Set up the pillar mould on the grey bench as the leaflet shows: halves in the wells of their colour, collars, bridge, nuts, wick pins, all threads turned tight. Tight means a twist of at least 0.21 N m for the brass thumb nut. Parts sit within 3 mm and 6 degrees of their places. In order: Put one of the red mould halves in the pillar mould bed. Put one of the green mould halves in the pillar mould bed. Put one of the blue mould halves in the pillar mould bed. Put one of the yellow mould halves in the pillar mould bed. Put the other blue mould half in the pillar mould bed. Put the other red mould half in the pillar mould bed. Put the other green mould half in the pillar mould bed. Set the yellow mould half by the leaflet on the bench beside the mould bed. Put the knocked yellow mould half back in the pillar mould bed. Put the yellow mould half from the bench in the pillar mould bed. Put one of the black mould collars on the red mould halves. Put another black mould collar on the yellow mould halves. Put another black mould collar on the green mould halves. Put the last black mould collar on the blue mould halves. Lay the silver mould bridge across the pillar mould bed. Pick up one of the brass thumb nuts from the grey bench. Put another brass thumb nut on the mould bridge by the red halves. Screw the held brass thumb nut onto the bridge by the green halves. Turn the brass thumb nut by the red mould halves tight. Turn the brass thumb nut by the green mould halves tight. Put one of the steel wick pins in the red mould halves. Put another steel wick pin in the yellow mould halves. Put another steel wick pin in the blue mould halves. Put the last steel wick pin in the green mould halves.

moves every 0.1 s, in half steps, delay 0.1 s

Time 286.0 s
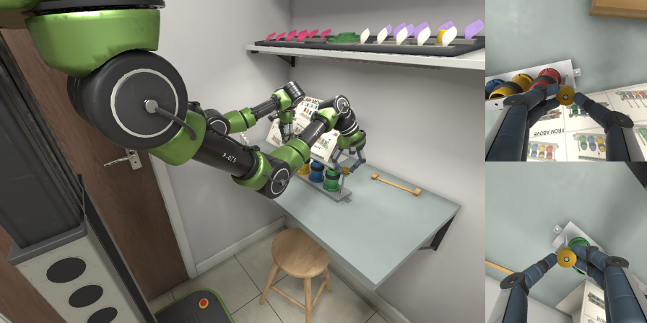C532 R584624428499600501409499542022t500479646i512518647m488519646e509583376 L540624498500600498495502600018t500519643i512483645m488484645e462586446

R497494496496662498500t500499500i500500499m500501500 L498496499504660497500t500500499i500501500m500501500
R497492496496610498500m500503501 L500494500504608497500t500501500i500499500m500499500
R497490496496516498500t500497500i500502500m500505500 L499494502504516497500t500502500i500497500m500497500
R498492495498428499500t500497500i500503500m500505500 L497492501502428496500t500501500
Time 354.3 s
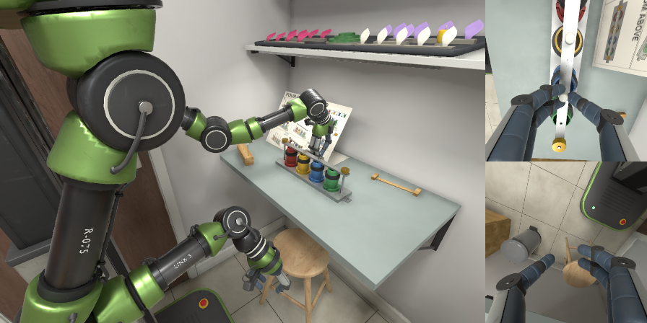C532 R506658341510599503413507548034t500474646i512525646m488525647e420599292 L568622454499600503584499554002t500510644i512490646m488492647e470582430

L498506499
L498510499m500504498
L497512501
L497512501
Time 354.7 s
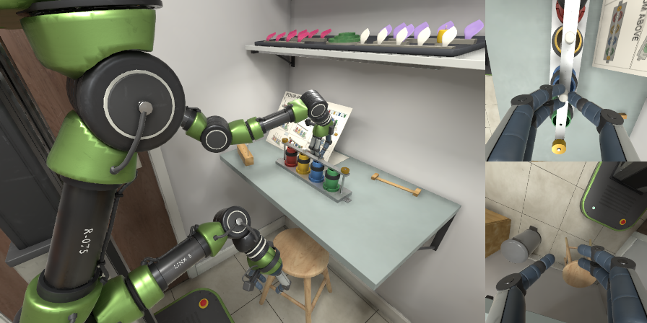C532 R506658341510599503413507548034t500474646i512525646m488525647e420599292 L569623454499600504584499554001t500510644i512490646m488492647e470582429

L496512500
L497498501
hold
hold
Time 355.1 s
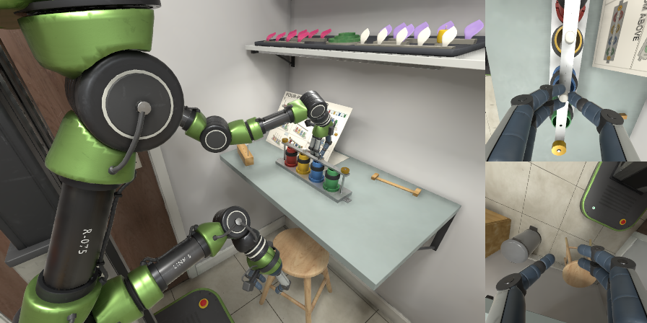C532 R506658341510599503413507548034t500474646i512525646m488525647e420599292 L569623454499600504584499554001t500510644i512491646m488493646e470582429

hold
hold
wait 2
L496496498
L496492498
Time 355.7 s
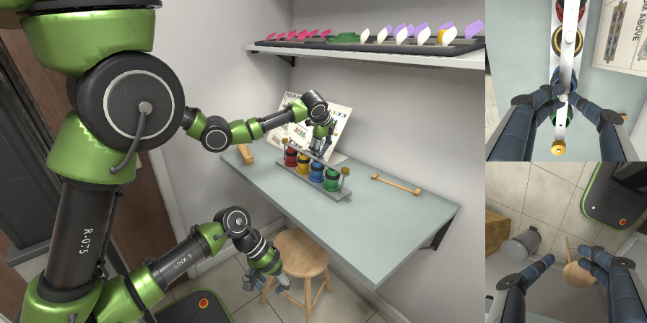C532 R506658341510599503413507548034t500474646i512525646m488525647e420599292 L569623454499600504584499554001t500510644i512490646m488492646e470582429

L497490501496500498500
L495488504491500495500
L495494504491500495500
L495502504
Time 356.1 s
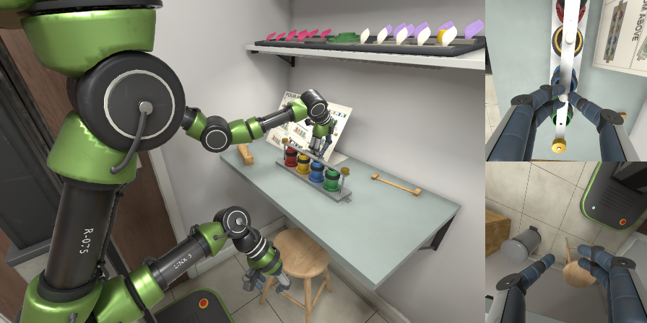C532 R506658341510599503413507548034t500474646i512525646m488525647e420599292 L568622454500600502584499554001t500510644i512490646m488492646e470582430

L497510501
L497512501
L498512499
L496512498
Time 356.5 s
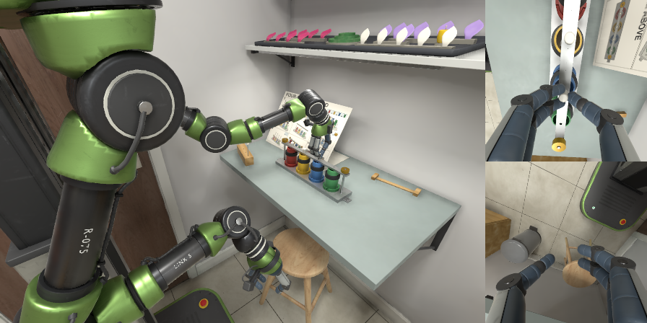C532 R506658341510599503413507548034t500474646i512525646m488525647e420599292 L568623455501600500584499554001t500510644i512490646m488492646e469583431

L497498501
hold
hold
hold
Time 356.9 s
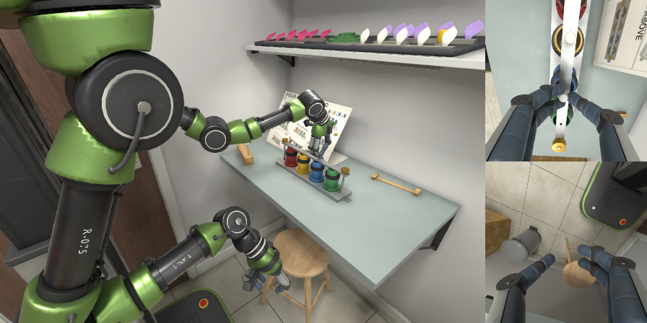C532 R506658341510599503413507548034t500474646i512525646m488525647e420599292 L568623455501600500584499554001t500510644i512490646m488493646e469583431

hold
hold
hold
L496494498
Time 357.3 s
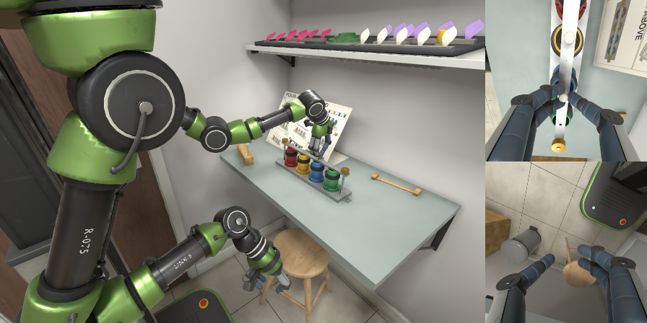C532 R506658341510599503413507548034t500474646i512525646m488525647e420599292 L568623455501600500584499554001t500510644i512490646m488492646e469583431

L496490498501500498500
L496488498504500497500
L495488497507500495500
L496496495
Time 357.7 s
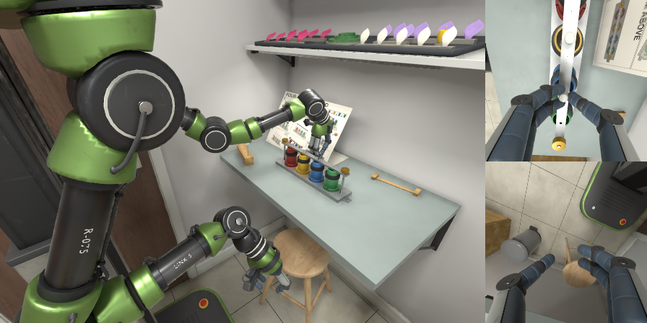C532 R506658341510599503413507548034t500474646i512525646m488525647e420599292 L568622455501600500584499554002t500510644i512490646m488492646e469583430

L497502496
L498510499
L497512501
L497514501
